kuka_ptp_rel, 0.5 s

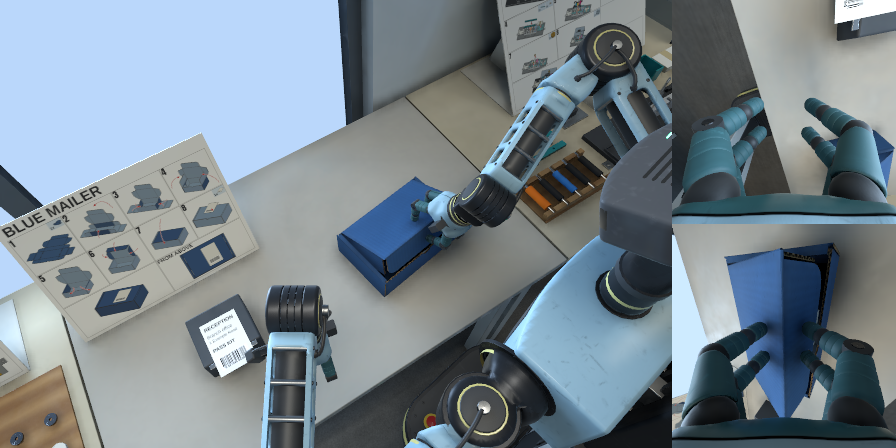R joints 115 22 -106 129 -104 79 110, 386 -23 906, 47 -1 -88, -88 0 -47, 35, tips 19 -25 131, 19 26 131, -19 27 131, -19 -25 131. L joints 88 96 -71 136 -77 102 22, 311 337 945, 0 0 -100, 94 -34 0, 41, tips 18 29 131, 19 -29 131, -19 -28 131, -19 29 131. Torso joints 601. Base. Camera 76 412 1752, 44 -29 -85, -64 -77 -6

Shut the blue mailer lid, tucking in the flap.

R: PTP_REL {A1 -2.72, A2 1.44, A3 0.63, A4 -2.82, A5 7.76, A6 -3.28, A7 -5.51}
R: GRIP(23.8)
R: SET_thumb({thumb_x 0.0, thumb_y 0.2, thumb_z -0.2})
R: SET_index({index_x 0.0, index_y -1.6, index_z 0.3})
R: SET_middle({middle_x 0.0, middle_y -0.6, middle_z 0.2})
R: SET_ring({ring_x 0.0, ring_y 2.1, ring_z -0.3})
L: PTP_REL {A1 -0.04, A2 0.09, A3 -0.05, A4 0.18, A5 -0.06, A6 -0.11, A7 0.07}
SET_torso({t1 0.8})
